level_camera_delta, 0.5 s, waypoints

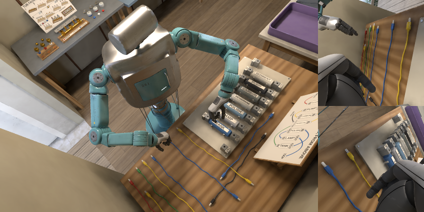R -162 974 272, 7 94 -34, 69 19 69, 17, tips 15 24 124, 15 69 125, 6 43 74. L 137 954 401, 23 85 -48, 91 0 43, 17, tips 15 -24 124, 15 -69 126, 6 -43 74. Base. Camera 1147, -18 87 47, 98 20 0

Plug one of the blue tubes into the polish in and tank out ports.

R494617574539500509500t500500500i500500500m500500500 L500500500500500500501t500500500i500499500m500500500 B500500500
